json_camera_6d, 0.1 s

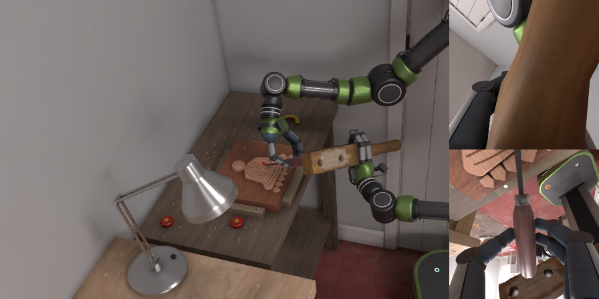R 203 35 1726, 49 86 15, 74 -50 45, 22, tips 0 -19 144, 12 20 146, -12 20 146. L 384 -46 1683, -17 -98 11, -36 16 92, 0, tips 0 1 142, 12 -2 144, -12 -7 142. Base. Camera 1275, -16 -76 -63
{"right": {"position": [0.203, 0.035, 1.726], "rotation": [-0.460, 0.103, 0.882, 0.743, -0.500, 0.446], "gripper": 0.022, "thumb": [0.000, -0.019, 0.144], "index": [0.012, 0.020, 0.146], "middle": [-0.012, 0.020, 0.146]}, "left": {"position": [0.384, -0.046, 1.683], "rotation": [0.918, -0.121, 0.377, -0.356, 0.165, 0.920], "gripper": 0.000, "thumb": [0.000, 0.001, 0.142], "index": [0.012, -0.002, 0.144], "middle": [-0.012, -0.007, 0.142]}, "base": [0.000, 0.000, 0.000]}

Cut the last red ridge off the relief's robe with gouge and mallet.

{"right": {"position": [0.202, 0.035, 1.727], "rotation": [-0.458, 0.103, 0.883, 0.743, -0.501, 0.444], "gripper": 0.007, "thumb": [0.000, 0.005, 0.134], "index": [0.012, 0.000, 0.138], "middle": [-0.012, 0.000, 0.137]}, "left": {"position": [0.371, -0.046, 1.707], "rotation": [0.981, -0.116, 0.157, -0.140, 0.145, 0.979], "gripper": 0.000, "thumb": [0.000, -0.017, 0.129], "index": [0.012, 0.014, 0.136], "middle": [-0.012, -0.002, 0.140]}, "base": [0.000, 0.000, 0.002]}
